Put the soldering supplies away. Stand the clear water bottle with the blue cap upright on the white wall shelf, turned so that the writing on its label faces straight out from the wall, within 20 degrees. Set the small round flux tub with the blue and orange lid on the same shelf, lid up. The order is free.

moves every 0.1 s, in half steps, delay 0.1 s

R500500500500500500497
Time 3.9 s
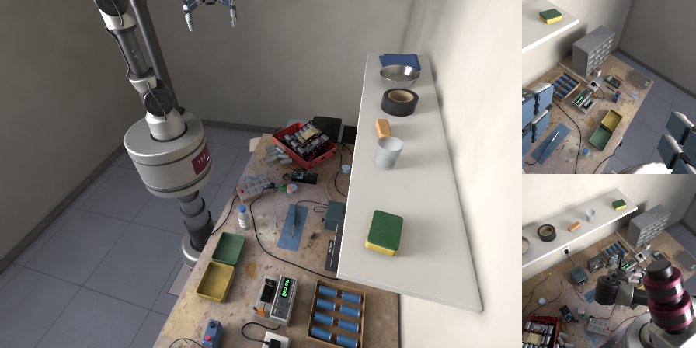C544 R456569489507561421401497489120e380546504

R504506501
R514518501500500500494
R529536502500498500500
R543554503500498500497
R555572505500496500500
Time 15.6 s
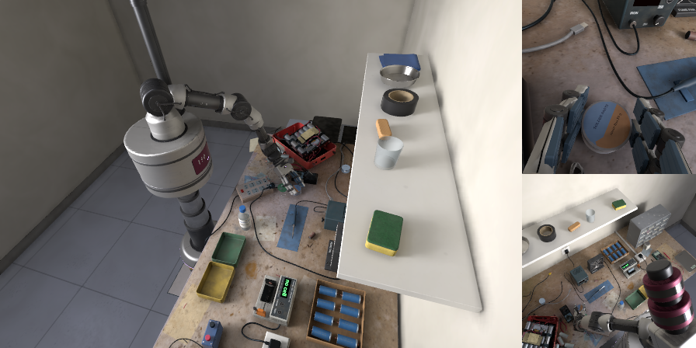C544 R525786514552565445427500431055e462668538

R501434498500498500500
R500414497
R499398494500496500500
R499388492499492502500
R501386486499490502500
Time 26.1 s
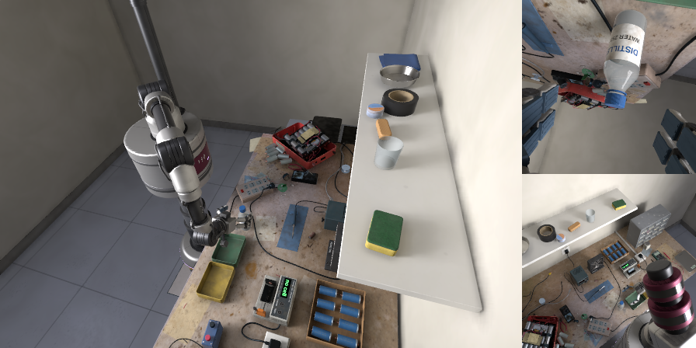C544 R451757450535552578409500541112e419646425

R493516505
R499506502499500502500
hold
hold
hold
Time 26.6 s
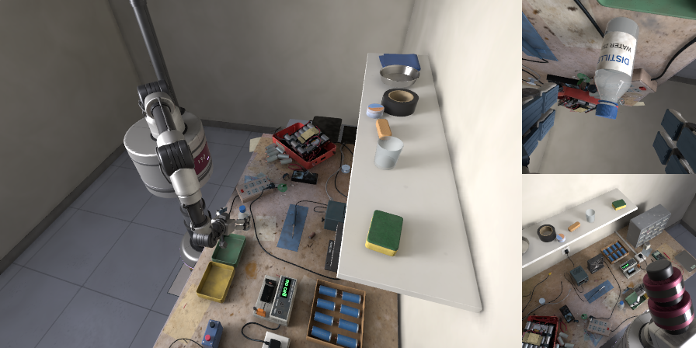C544 R451759451535553577409500541112e418647425

R502508504500500500492
R504518508500500500485
R506534518
R511548524498500499484
R515564532
R517570536500502500493
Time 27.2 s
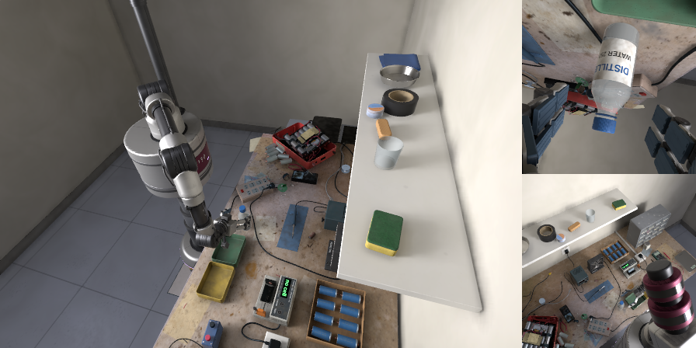C544 R452766455535553577409500541091e421656428

R516564535500502500500
R513548528498502499488
R508532519
R506520512500500500484
R505510507
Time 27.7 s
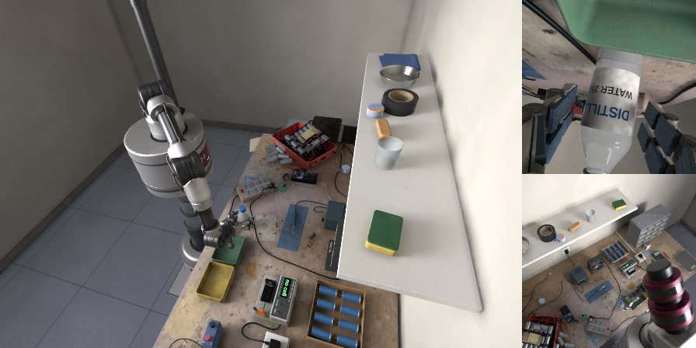C544 R456779462536553577409501542075e423667433

R502506504
R500504503
hold
hold
R500498500500500500485
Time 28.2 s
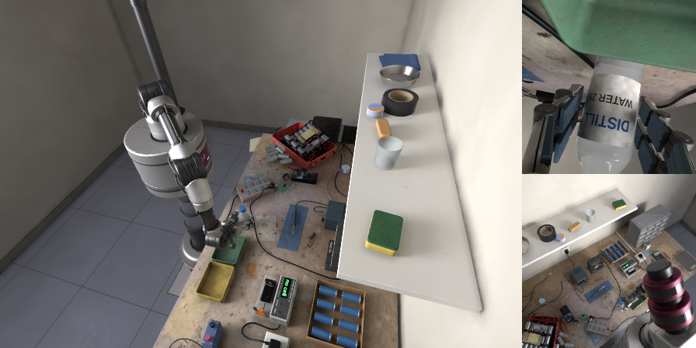C544 R456780463536553577409500542067e423668433

hold
hold
hold
hold
R500502500500500500495
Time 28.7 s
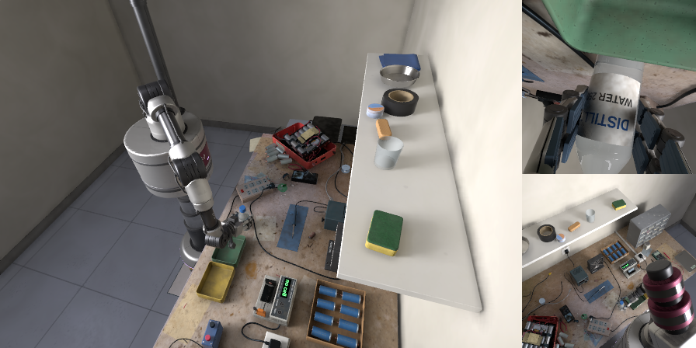C544 R456780463536553577409500542055e423667433

hold
hold
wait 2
R500494500
R501484498
R501470498
